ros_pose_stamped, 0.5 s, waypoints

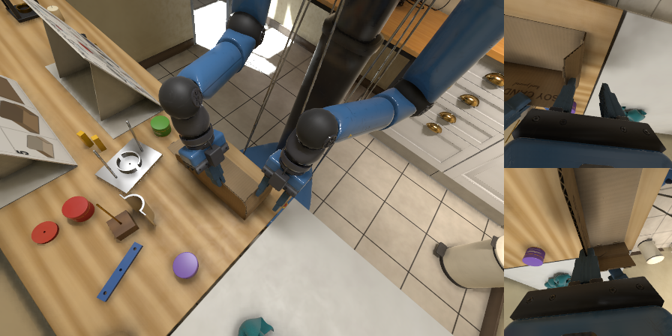R 449 4 111, 0 43 -91, -100 1 0, 2. L 392 129 102, 34 0 -94, 1 100 0, 45. Base. Camera 630 183 634, -44 -23 -87, -65 75 13
right_pose: {position: {x: 0.4488, y: 0.0042, z: 0.1114}, orientation: {x: -0.688, y: 0.692, z: 0.154, w: 0.154}}
right_gripper: {position: 0.0018}
left_pose: {position: {x: 0.3922, y: 0.1291, z: 0.1024}, orientation: {x: 0.004, y: 0.985, z: 0.000, w: 0.172}}
left_gripper: {position: 0.0452}
base: {forward: 0.0000, left: 0.0000, turn_left: 0.000}

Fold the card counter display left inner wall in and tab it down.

right_pose: {position: {x: 0.4479, y: 0.0038, z: 0.1053}, orientation: {x: -0.686, y: 0.695, z: 0.153, w: 0.151}}
right_gripper: {position: 0.0000}
left_pose: {position: {x: 0.3931, y: 0.1069, z: 0.0708}, orientation: {x: -0.020, y: 0.977, z: -0.133, w: 0.164}}
left_gripper: {position: 0.0455}
